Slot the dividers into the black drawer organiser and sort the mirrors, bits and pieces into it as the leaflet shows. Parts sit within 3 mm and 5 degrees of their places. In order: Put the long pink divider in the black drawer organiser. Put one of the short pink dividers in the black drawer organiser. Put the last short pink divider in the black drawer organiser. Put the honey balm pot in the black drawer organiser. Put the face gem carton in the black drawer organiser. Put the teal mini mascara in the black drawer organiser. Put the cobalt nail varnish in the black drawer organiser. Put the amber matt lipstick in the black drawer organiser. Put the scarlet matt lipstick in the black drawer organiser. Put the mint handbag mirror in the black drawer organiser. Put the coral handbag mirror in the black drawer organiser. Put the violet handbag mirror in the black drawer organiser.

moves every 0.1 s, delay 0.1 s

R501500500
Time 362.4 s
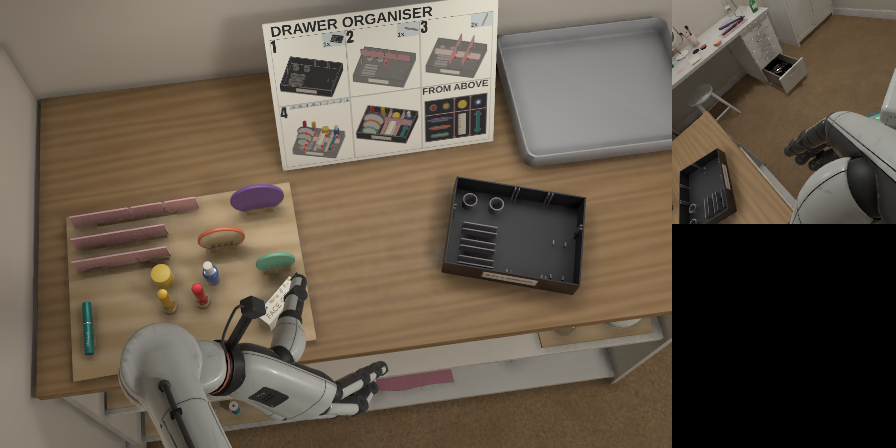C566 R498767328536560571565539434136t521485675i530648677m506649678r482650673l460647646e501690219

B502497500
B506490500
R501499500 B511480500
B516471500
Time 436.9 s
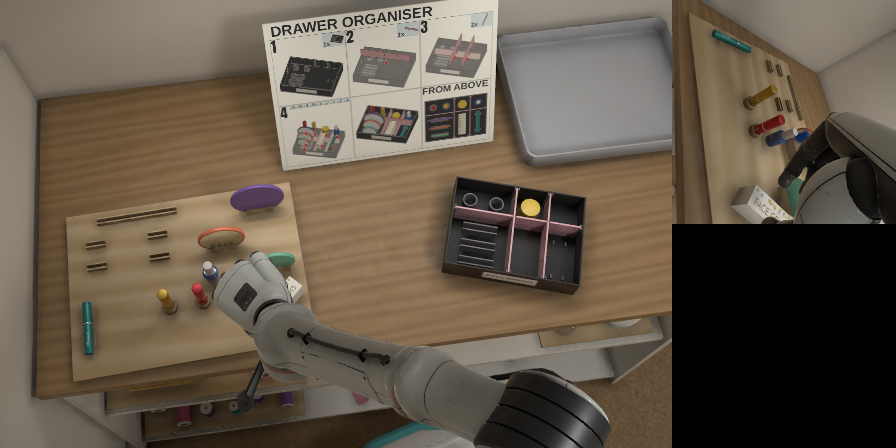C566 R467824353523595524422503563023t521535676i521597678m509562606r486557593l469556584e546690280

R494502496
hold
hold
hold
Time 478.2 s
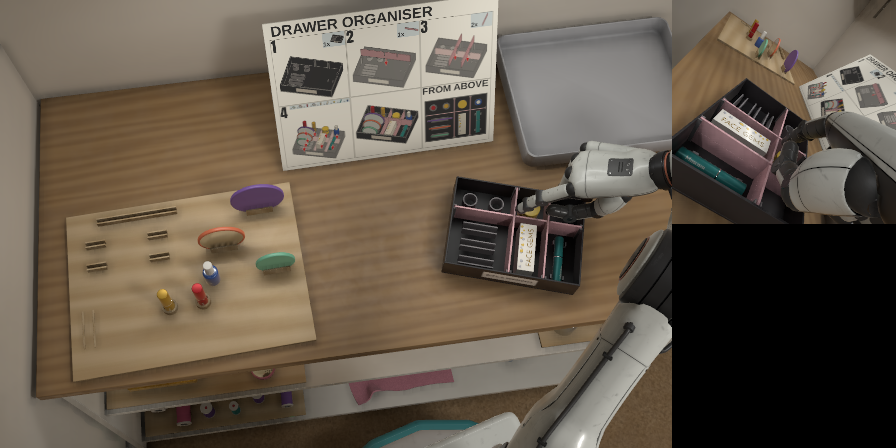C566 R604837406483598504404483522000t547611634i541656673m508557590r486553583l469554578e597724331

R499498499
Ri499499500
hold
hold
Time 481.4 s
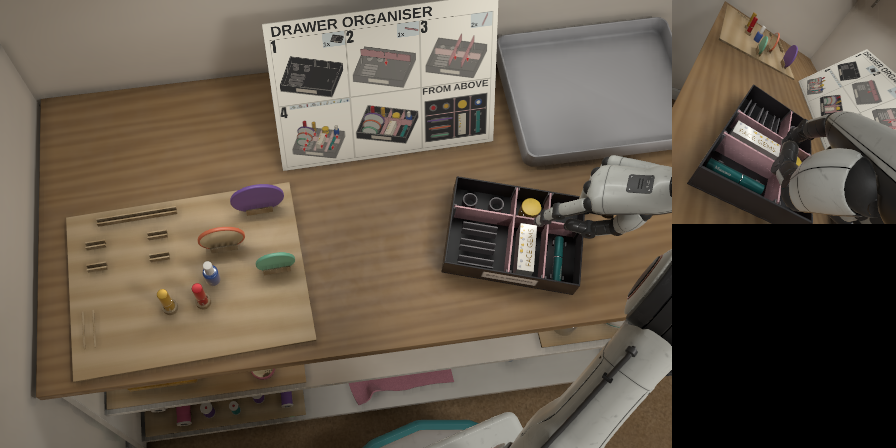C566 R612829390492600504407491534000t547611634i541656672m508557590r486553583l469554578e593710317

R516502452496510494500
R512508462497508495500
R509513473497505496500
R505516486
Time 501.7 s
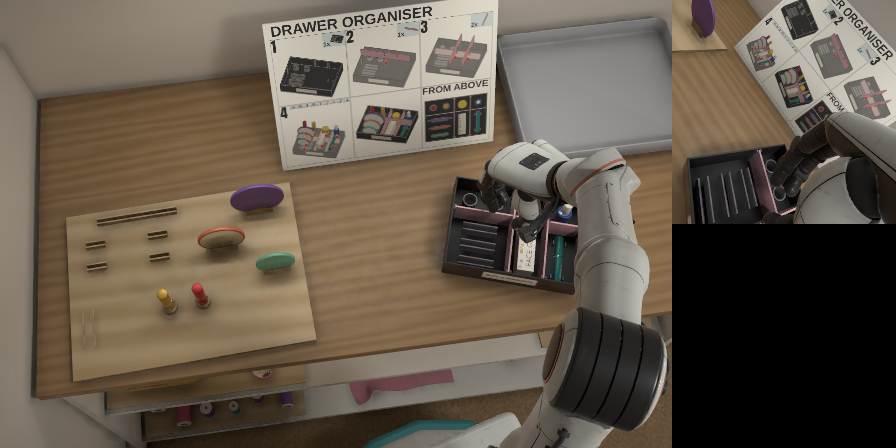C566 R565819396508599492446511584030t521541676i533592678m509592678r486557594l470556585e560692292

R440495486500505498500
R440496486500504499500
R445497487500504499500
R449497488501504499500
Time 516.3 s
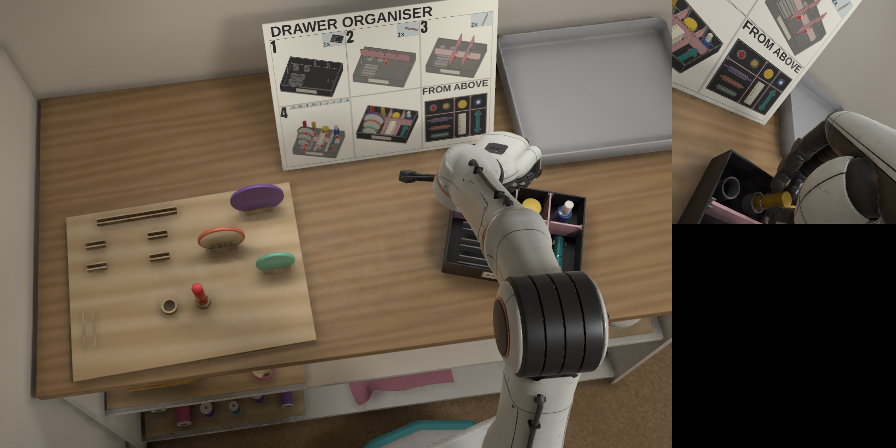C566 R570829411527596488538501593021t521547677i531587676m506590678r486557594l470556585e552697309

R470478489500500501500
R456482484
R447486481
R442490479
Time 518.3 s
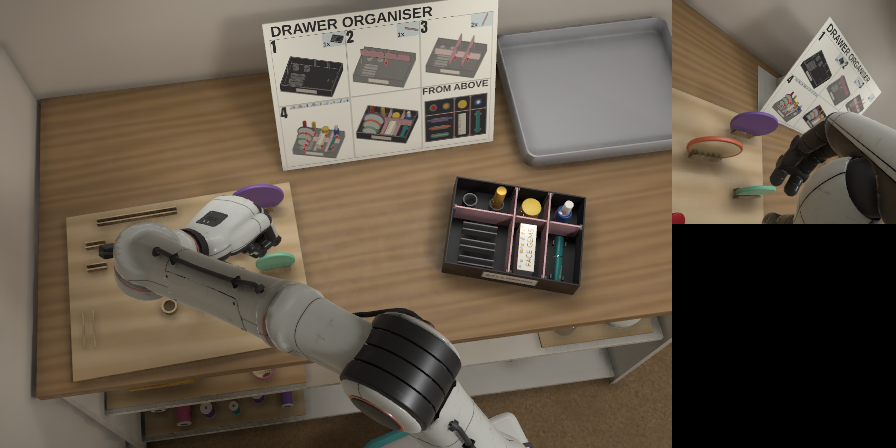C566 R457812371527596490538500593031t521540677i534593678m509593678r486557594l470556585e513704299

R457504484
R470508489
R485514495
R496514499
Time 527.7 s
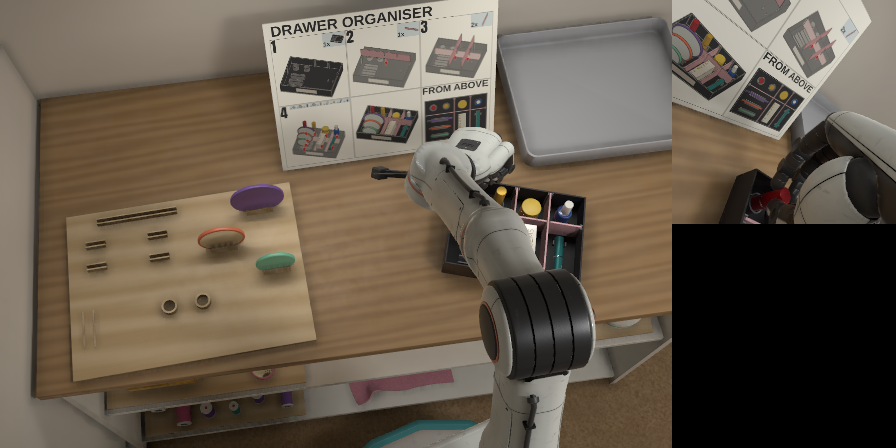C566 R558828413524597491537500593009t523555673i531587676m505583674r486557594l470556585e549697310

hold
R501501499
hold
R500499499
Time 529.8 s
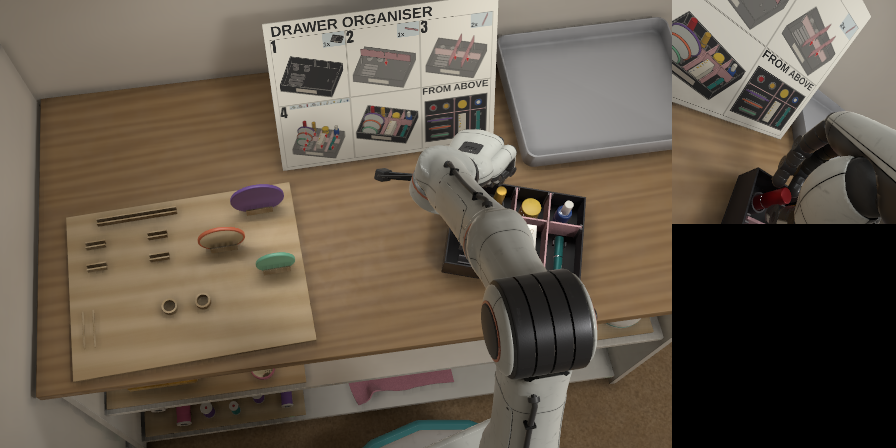C566 R559829413523597491537500593020t520550677i530592676m505591675r486557594l470556585e550697310

Ri500498500
R500498499t501497500i504504502m504504503
R500489499i504499502m504501503
R498480499i503498501
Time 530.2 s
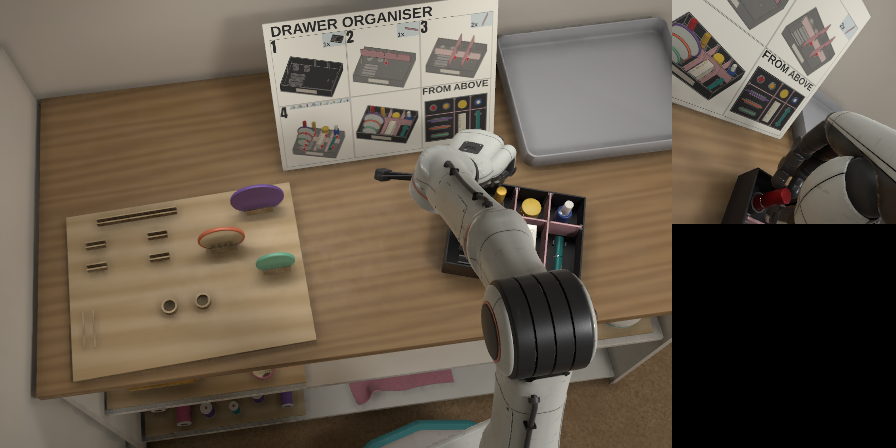C566 R559828413523597491537499593023t521548677i533593678m508592678r486557594l470556585e550697309

R487476495500498500500i501495500m500496500
R474477489500495500500i500498500m500499500
R460484484500493500500t500504499i500498499m500499499r500500499l500500499
R451491481500491501500t500500501i500498500m500498500r500499500l500499500
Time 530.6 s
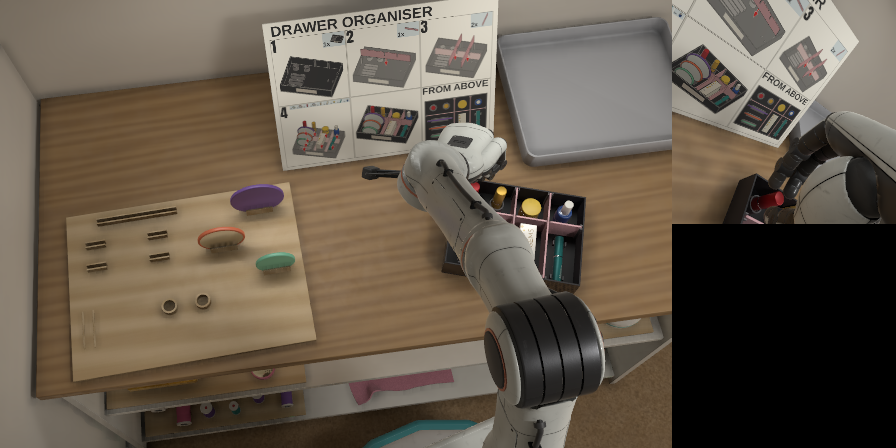C566 R551819410523597493533499595020t521548676i534588678m509589678r486557594l470556585e549694302

R446495480499490501500t500501500i500499500m500499500r500500499l501500500
R445496480499490501500t500503499i499498500m500498500r500501498l500501498
R445498479499491501500t500499500i499500500m500501500r500501500l500501500
R446499479499491502500i500499500m500498500r500500501l500500501
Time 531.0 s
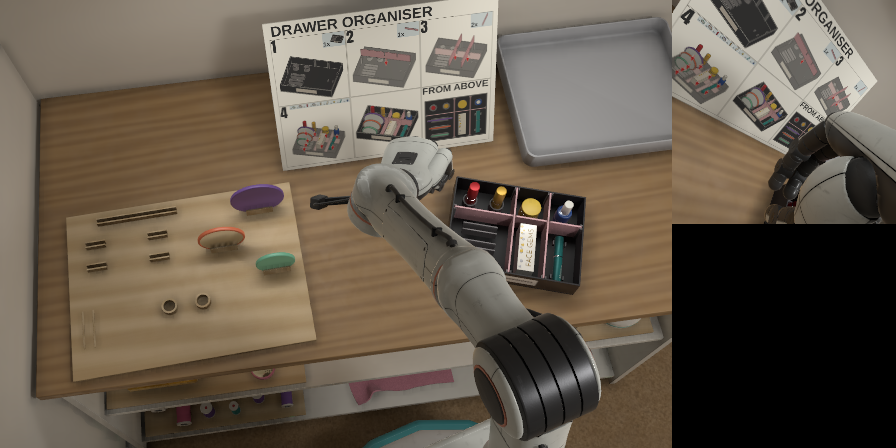C566 R527817402524597497519498598015t522551676i533586678m509587677r486557592l470556583e547693295

R445499479499490502500
R446499480499490502500
R446500480498490502500
R446501480498490502500
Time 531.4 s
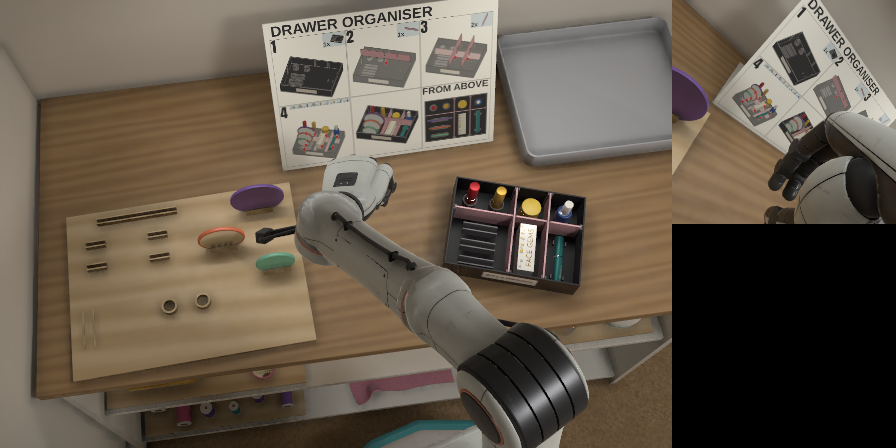C566 R504816393523597500504499600017t521548677i534586678m509586678r486557594l470556585e543693292

R447502480499490502500
R448503480499491502500
R454504482499492502500
R462505485499493502500
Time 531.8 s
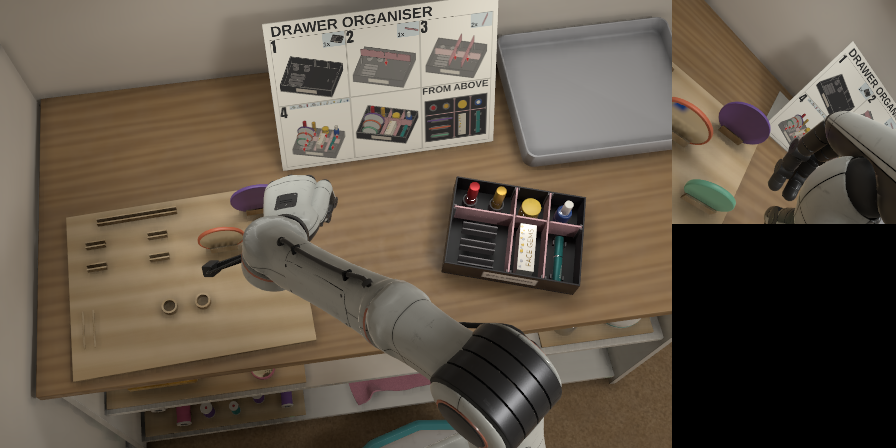C566 R479818384522597503489500599017t521548677i534586678m509585678r486557594l470556585e535694293

R472505489499494502500
R483505493
R492503496
R498501499500499501500
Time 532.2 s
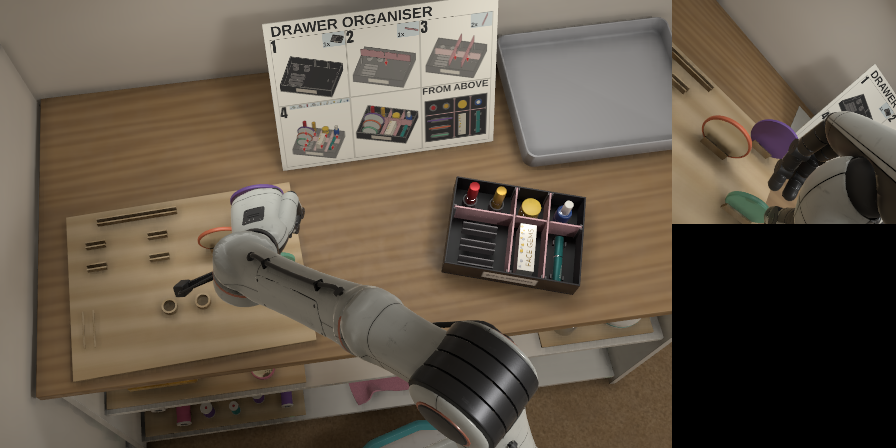C566 R470820380521598504484500599017t521548677i534586678m509585678r486557594l470556585e532695294

R501500500
hold
R501501500
R502509500499500501500
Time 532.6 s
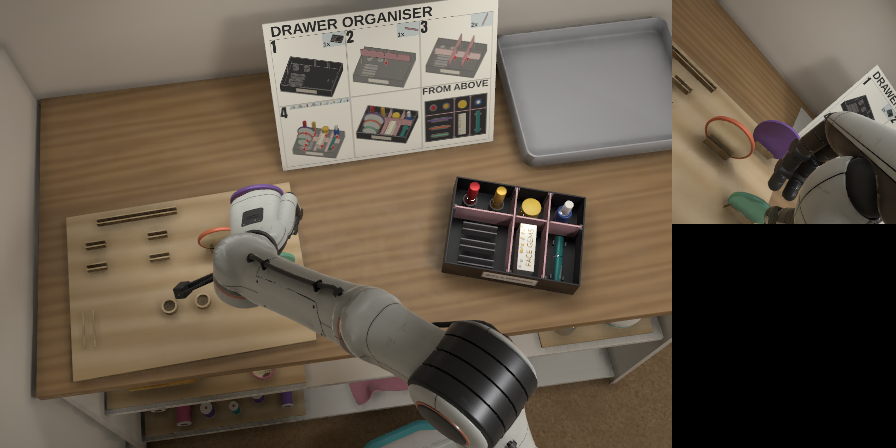C566 R469820380521598504483500599017t521548677i534586678m509585678r486557594l470556585e532695294

R503518500499499501500
R502521500
R501518500
R501511500
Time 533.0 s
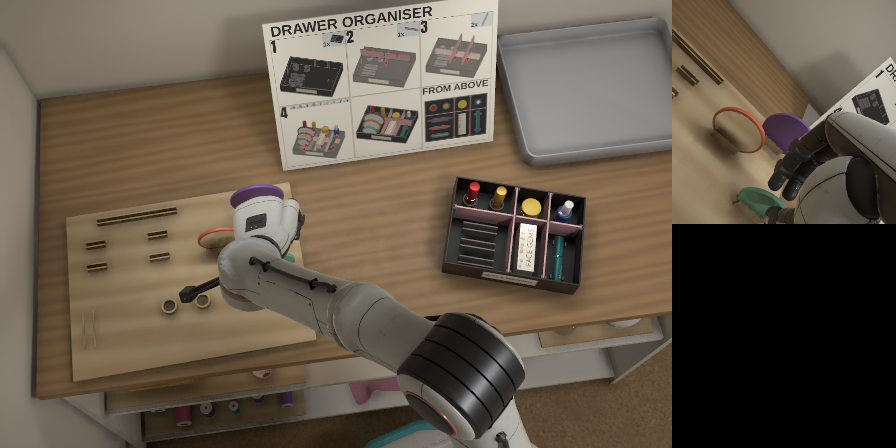C566 R470829381520598503482501598017t521548677i534586678m509585678r486557594l470556585e528697297

R501503499
hold
hold
hold
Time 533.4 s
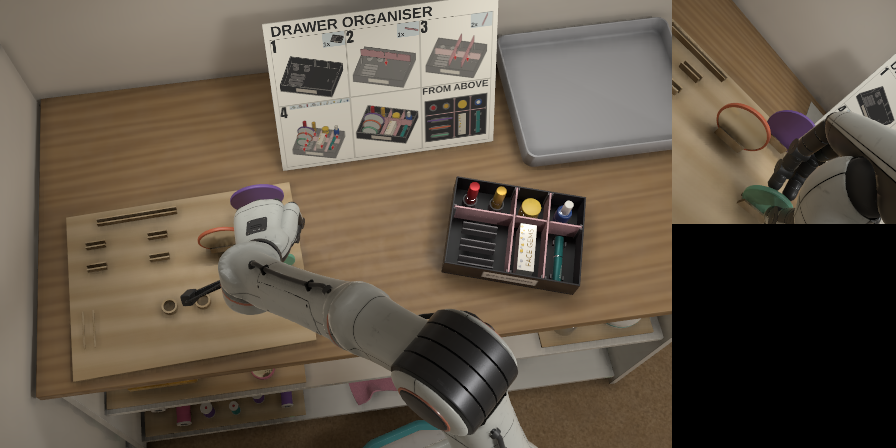C566 R470830380520598503482501598017t521548677i534586678m509585678r486557594l470556585e528697297

hold
R502499500
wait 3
Rt500504500i499498500m499497499
hold
Rt500505500i499498500m499497499
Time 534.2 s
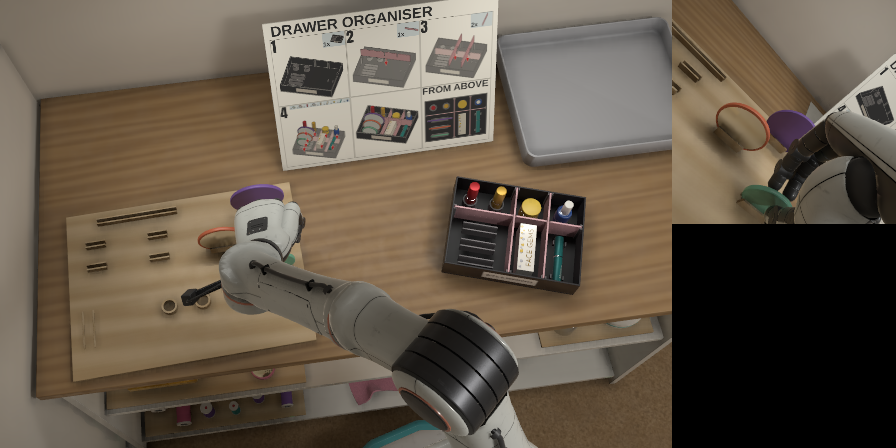C566 R470830381520598503482501598014t521550677i533585678m508584677r486557594l470556585e528697297

Rt501506499i499498500m499497499
Rt501506499i499497500m499497499
Rt501507498i499497499m499497499
Rt501507498i499496499m499497499
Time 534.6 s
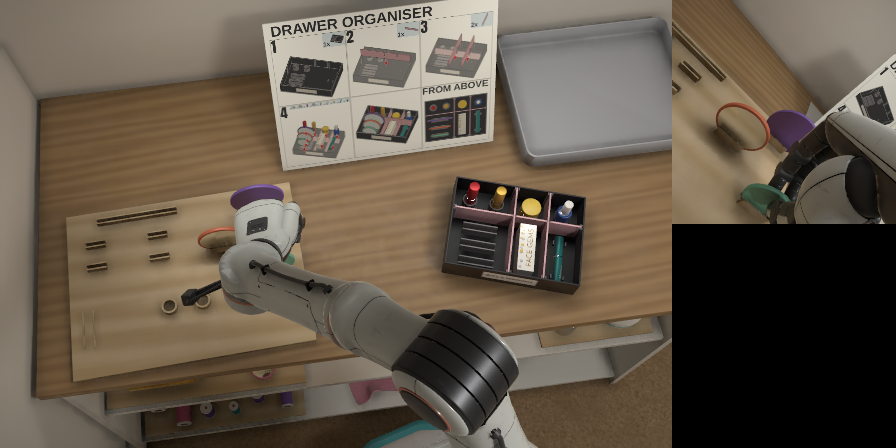C566 R470830381520598503482501598005t522555676i532582678m507581676r486557594l470556585e528697297

Rt500507498i499496498
Rt500507498
Rt500508498i499496499m499497499
Ri499497499
hold
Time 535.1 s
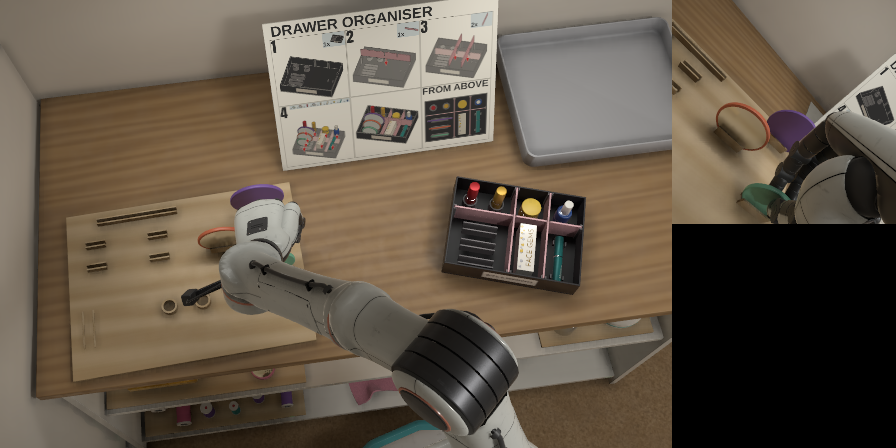C566 R470830380520598503482501598003t521557676i531581677m505581676r486557594l470556585e528697297

R501497500
R501487500
R503476500500502500500
R512475500500511500500
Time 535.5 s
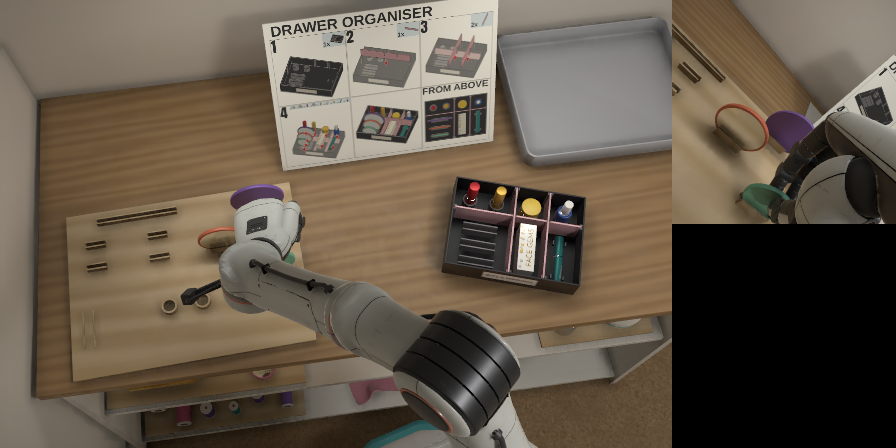C566 R470826381520598503482501598003t521557676i530581677m505581676r486557594l470556585e530696295

R521480501500521500500
R526486502499528500500
R529490502499531500500
R530494502499531500500
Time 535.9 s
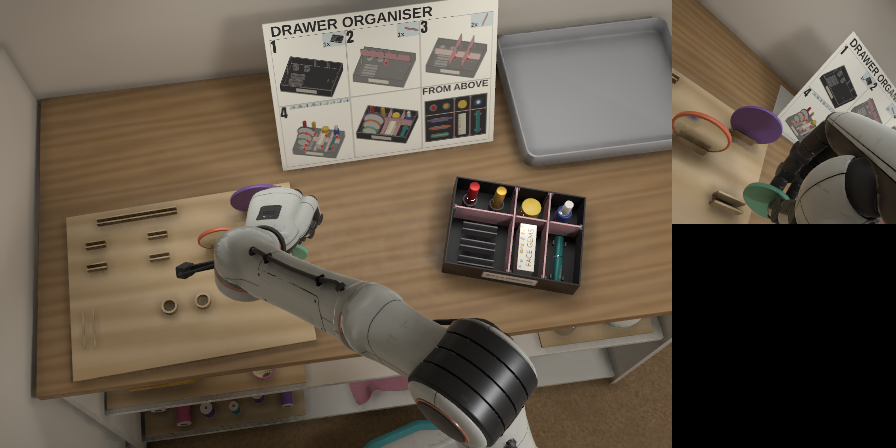C566 R477819381519598497510501600003t521557676i530582677m505581676r486557594l470556585e532695295

R530495502500531499500
R530496502499531499500
R530496501499531499500
R531496502499531499500
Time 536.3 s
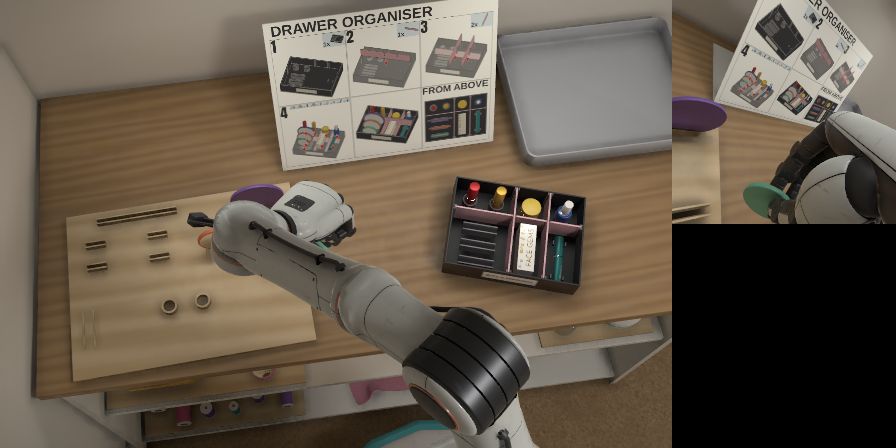C566 R491816381514598487559502581003t521557676i530582677m505581676r486557594l470556585e530697299

R531497501499532499500
R531498501499531499500
R531498501499531499500
R531498501499531499500
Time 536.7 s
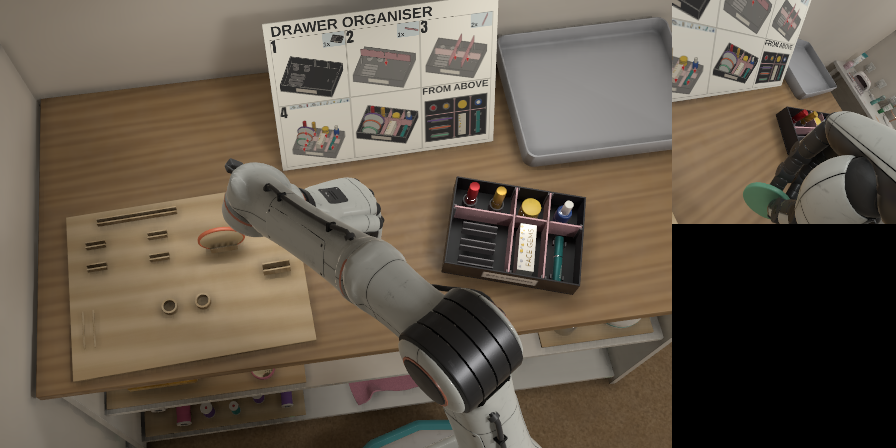C566 R502815382508598482586502550003t521557676i530582677m505581676r486557594l470556585e530699304

R532498501499532499500
R532499501499531499500
R532499501499531499500
R531499500499531500500
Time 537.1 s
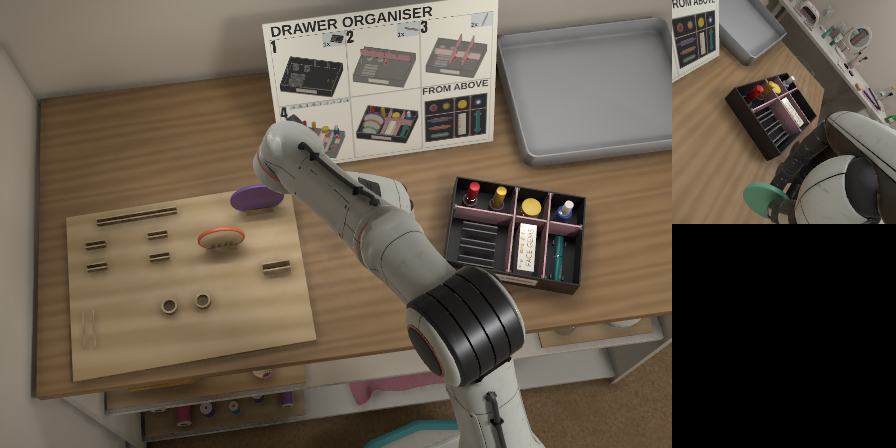C566 R515814382499598480600502505003t521557676i530582677m505581676r486557594l470556585e532701311

R532499500500531500500
R532499499499531500500
R530499499499530500500
R530499500500530500500
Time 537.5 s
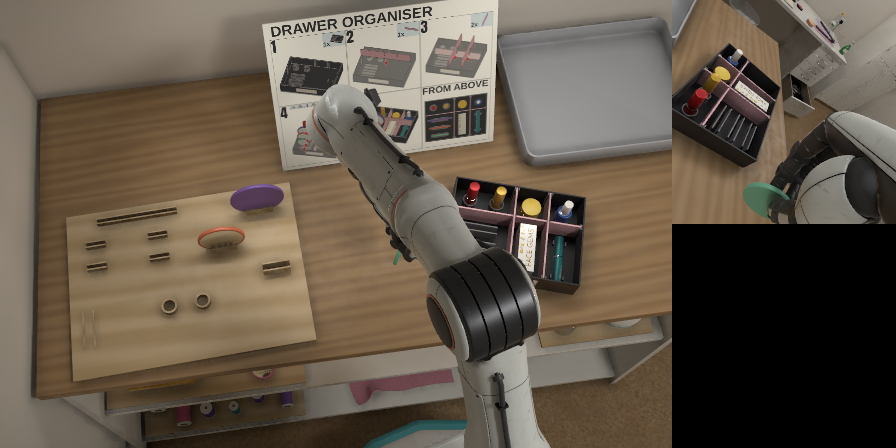C566 R529814382488598483588503453003t521557676i530582677m505581676r486557594l470556585e540703319

R531500499499531500500
R531500498499531500500
R530500499500530500500
R530500498500530500500
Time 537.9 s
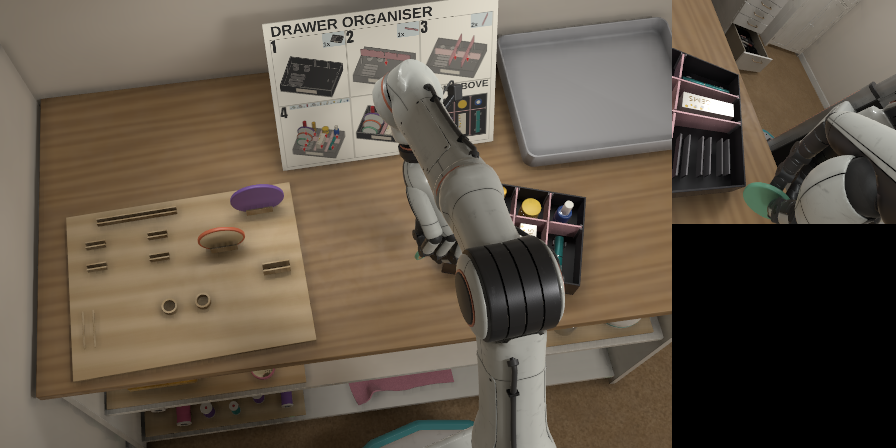C566 R541814383482598490557502418003t521557676i530582677m505581676r486557594l470556585e548704322

R530500498500530500500
R530501498500530500500
R529502498500530500500
R525506498500527500500
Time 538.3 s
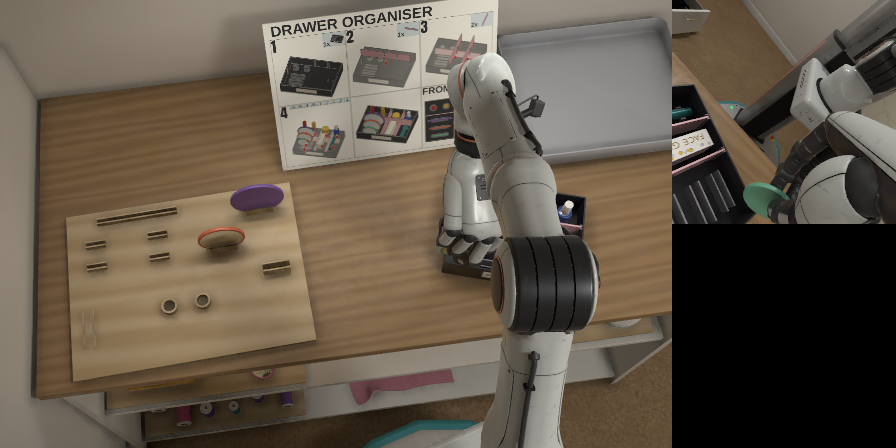C566 R552815383480598498519502402003t521557676i530582677m505581676r486557594l470556585e555704323

R520509498500522500500
R511514499500512500500
R504517499
R500512499
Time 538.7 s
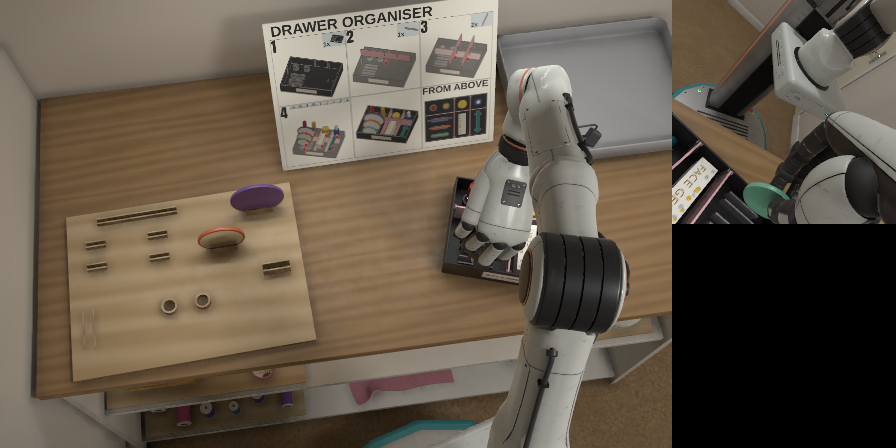C566 R561820383480598504486502401003t521557676i530582677m505581676r486557594l470556585e562706325

R500503499501499500500
hold
R500499499
hold
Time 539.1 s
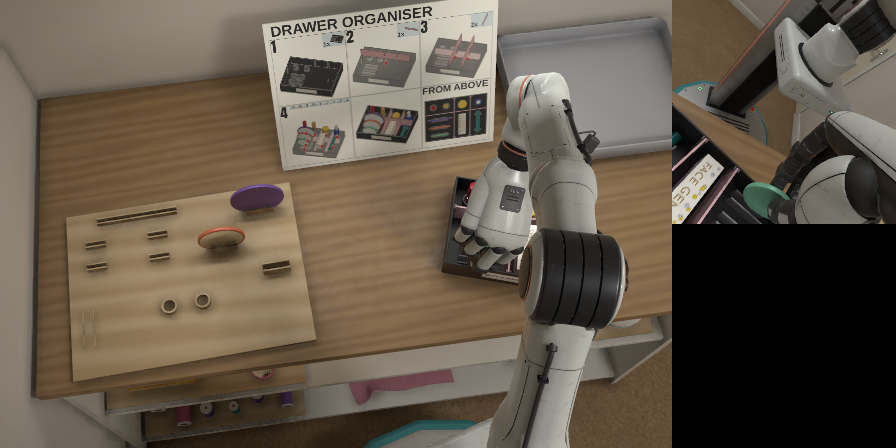C566 R561822383480598505487502401003t521557676i530582677m505581676r486557594l470556585e562706325

hold
R499499499
hold
hold
hold
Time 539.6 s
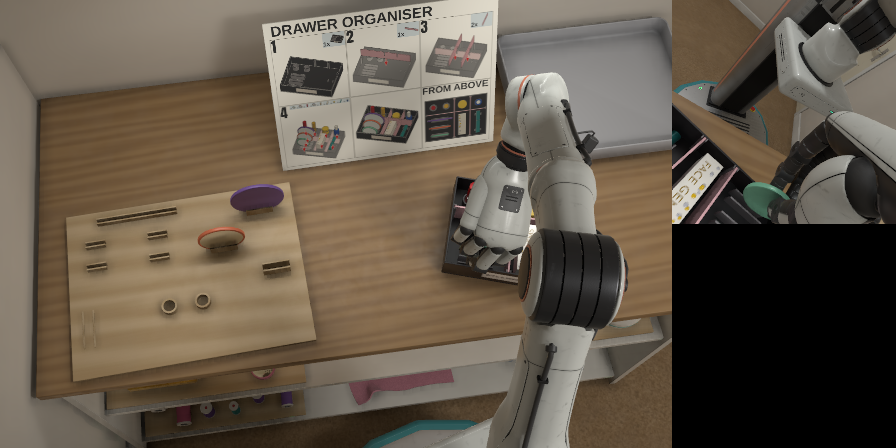C566 R561822383480598505487502401003t521557676i530582677m505581676r486557594l470556585e562706325

R500501499499500500500
R500503500497500500500
R500504501496500499500
R500505501
R500505500
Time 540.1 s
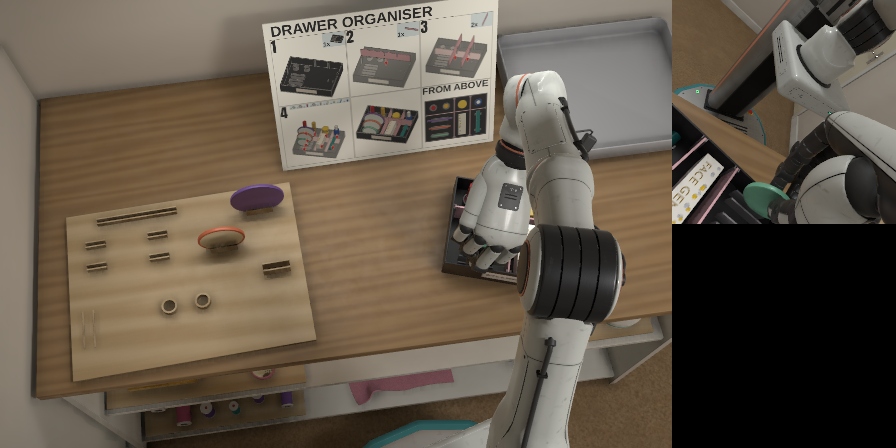C566 R561824384481598501487498401003t521557676i530582677m505581676r486557594l470556585e562708328

R500505498
R500505498
R500505499
R500504499
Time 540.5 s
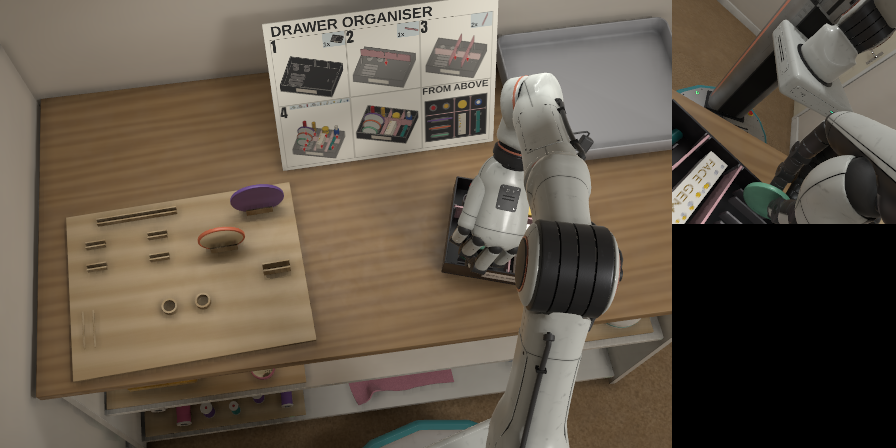C566 R561827384481598501487498401003t521557676i530582677m505581676r486557594l470556585e562709330

R500504499
R500505499
R500505499
R500505499
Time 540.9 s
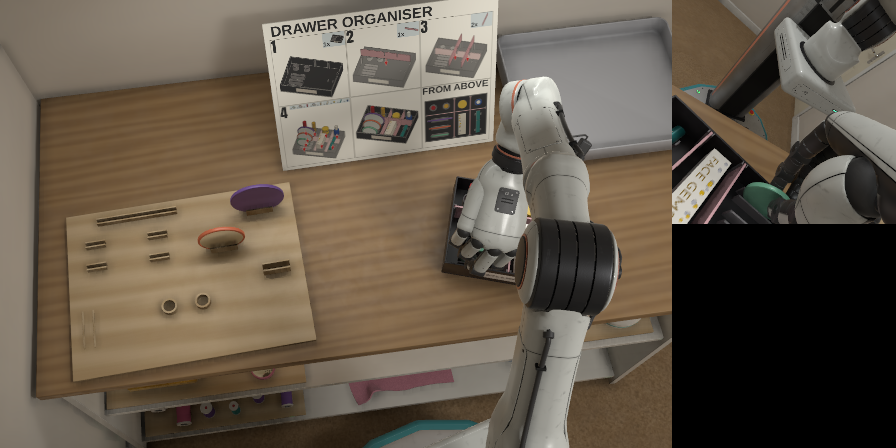C566 R561829384481598501487498401003t521557676i530582677m505581676r486557594l470556585e562710330

R500504499
R500502499
hold
hold
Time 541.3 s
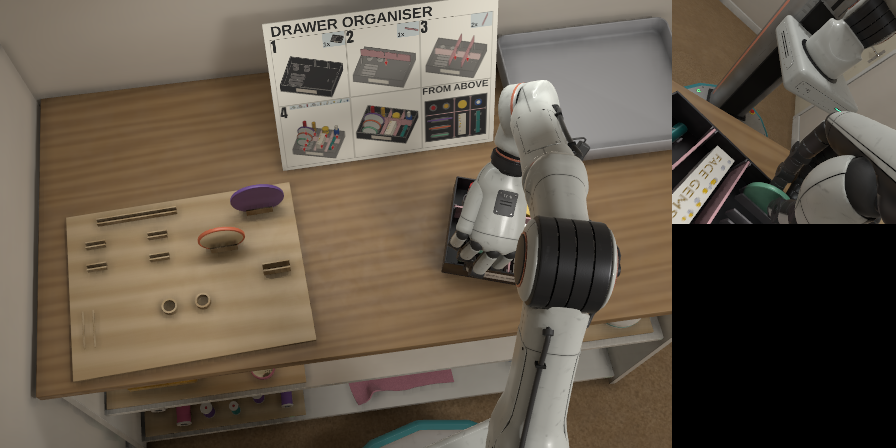C566 R561831384481598501487498401003t521557676i530582677m505581676r486557594l470556585e562710331

Rt500497500i500502500m500502500
Ri499502500m501502500
hold
R500500499t500496501i500502500m500502500
Rt499496501m500502500
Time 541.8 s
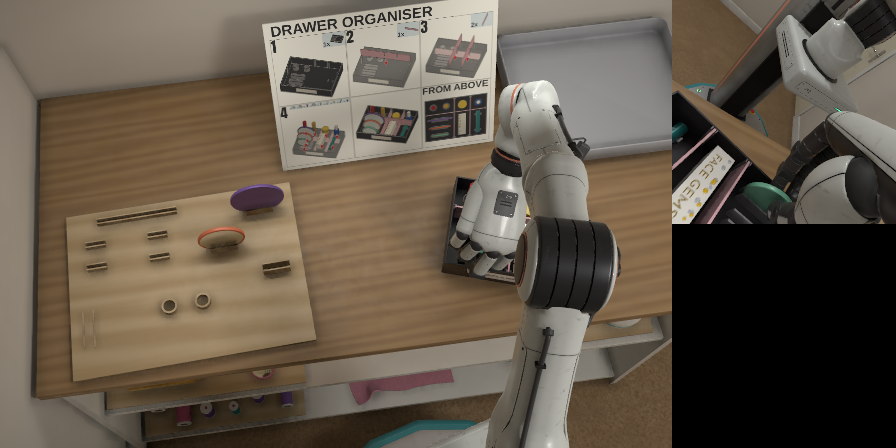C566 R561831384481598501487498401008t521554676i530583677m506583676r486557594l470556585e562711331

Rt499498500i500503500m500503501
hold
Ri500501500m500502501
Rt500501500i500499500
Ri500498500
Ri500499500
Ri500501500
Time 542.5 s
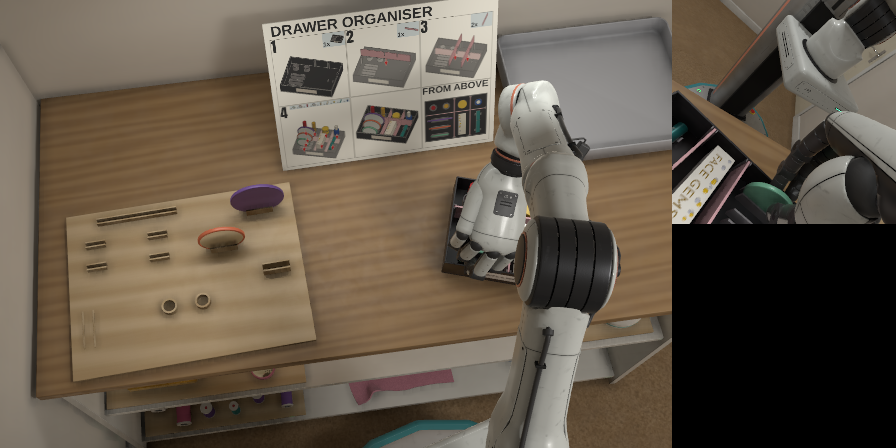C566 R561831384481598501487498401012t520552677i530585677m506586677r486557594l470556585e562711331

R500498499t501495500i504501501m503499501
R500488499
R499478500500498501500
R489476501500490501500
R477480502500481501500
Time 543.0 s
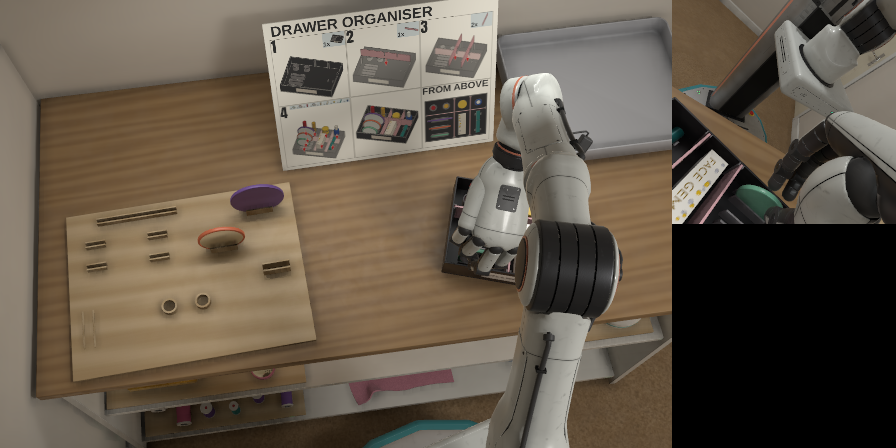C566 R560825384480598500490498401017t521548677i534586678m509585678r486557594l470556585e562709329

R468486502500474501500
R464490503500471501500
R464493503499470501500
R464495503499470502500
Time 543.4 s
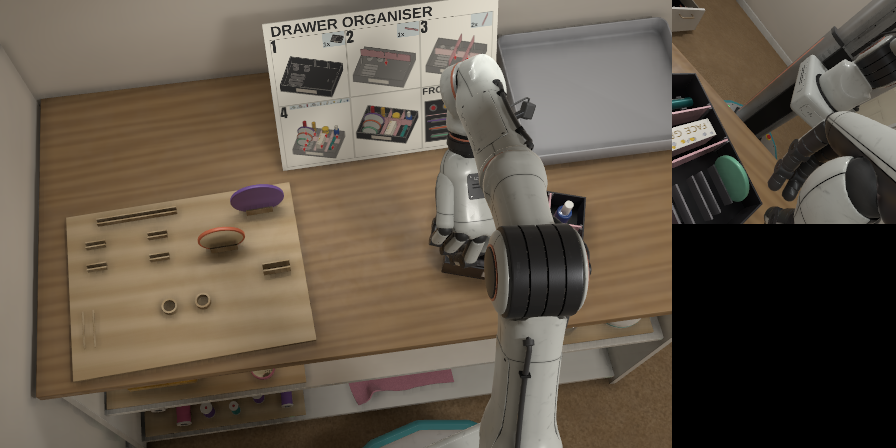C566 R546819385480598493530499405017t521547677i534586678m509585678r486557594l470556585e553708328

R464496503499471502500
R464496503499471501500
R464496503499470501500
R464496503499470502500
